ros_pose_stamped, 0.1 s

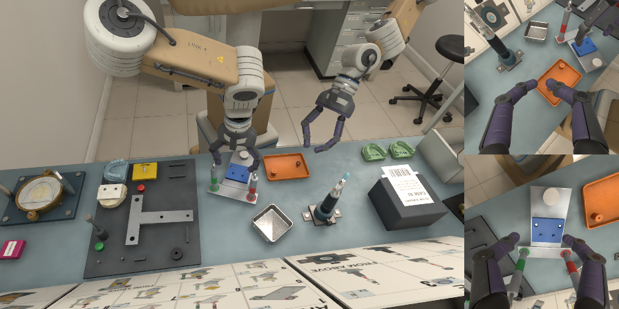R 298 -162 53, 1 0 -100, 65 76 1, 71, tips 0 -45 146, 0 43 147. L 360 32 103, 32 -59 -74, -88 -48 0, 12, tips 0 15 146, 0 -14 147. Base. Camera 677 -377 630, -55 30 -78, 44 90 4
right_pose: {position: {x: 0.2982, y: -0.1619, z: 0.0526}, orientation: {x: 0.346, y: 0.938, z: 0.001, w: 0.005}}
right_gripper: {position: 0.0711}
right_thumb: {thumb_x: 0.0000, thumb_y: -0.0450, thumb_z: 0.1464}
right_index: {index_x: 0.0000, index_y: 0.0427, index_z: 0.1466}
left_pose: {position: {x: 0.3598, y: 0.0318, z: 0.1031}, orientation: {x: 0.801, y: -0.478, z: 0.311, w: 0.183}}
left_gripper: {position: 0.0125}
left_thumb: {thumb_x: 0.0000, thumb_y: 0.0150, thumb_z: 0.1464}
left_index: {index_x: 0.0000, index_y: -0.0141, index_z: 0.1466}
base: {forward: 0.0000, left: 0.0000, turn_left: 0.000}

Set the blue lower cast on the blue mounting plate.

right_pose: {position: {x: 0.2872, y: -0.1862, z: 0.0753}, orientation: {x: 0.309, y: 0.951, z: 0.001, w: 0.005}}
right_gripper: {position: 0.0853}
right_thumb: {thumb_x: 0.0000, thumb_y: -0.0515, thumb_z: 0.1463}
right_index: {index_x: 0.0000, index_y: 0.0507, index_z: 0.1466}
left_pose: {position: {x: 0.3598, y: 0.0318, z: 0.1032}, orientation: {x: 0.801, y: -0.478, z: 0.310, w: 0.182}}
left_gripper: {position: 0.0123}
left_thumb: {thumb_x: 0.0000, thumb_y: 0.0152, thumb_z: 0.1464}
left_index: {index_x: 0.0000, index_y: -0.0148, index_z: 0.1467}
base: {forward: 0.0000, left: -0.0002, turn_left: 0.000}
